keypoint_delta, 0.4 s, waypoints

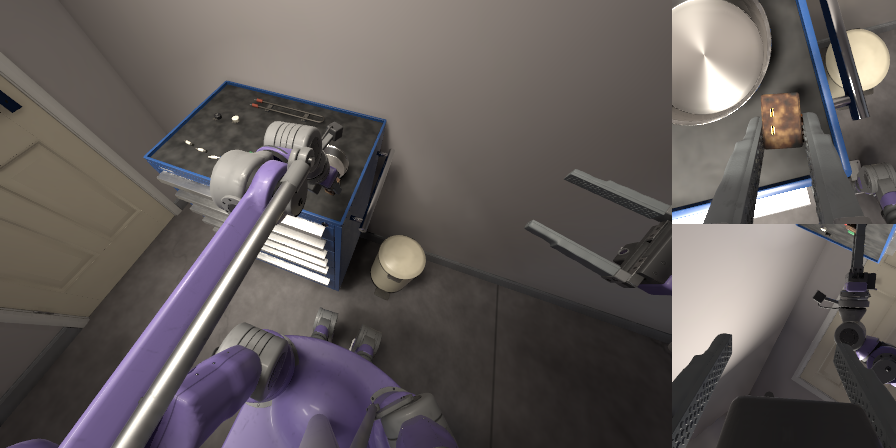R 308 260 173, -71 7 70, -64 36 -68, 80. L -12 463 359, 22 90 38, 86 0 -51, 28. Camera 1497, 0 88 48, 100 0 0

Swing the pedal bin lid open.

R534601534486488491503516494 L549509423503502480543502479
